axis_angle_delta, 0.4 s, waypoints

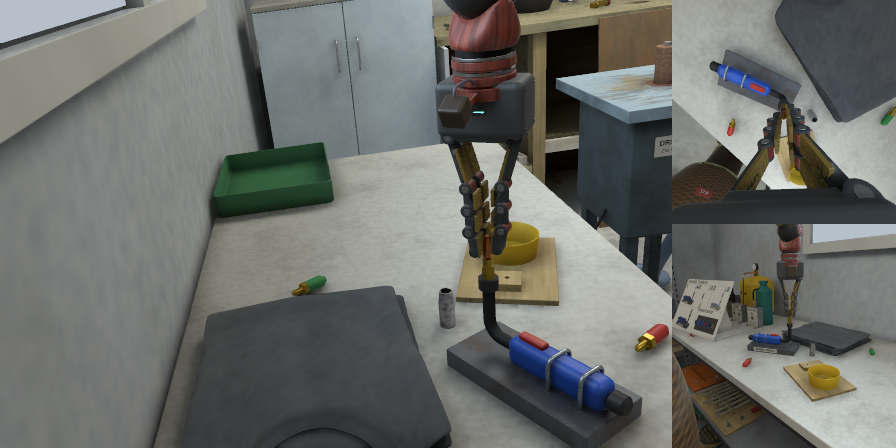R 680 -71 948, 0 0 -100, 56 -83 0, 7. Camera 1091 444 1264, -37 -84 -40, -89 45 -12

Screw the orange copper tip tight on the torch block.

position: -0.1 0.0 0.1; rotation: -0.18 0.48 0.86 0.2; gripper: 1.7
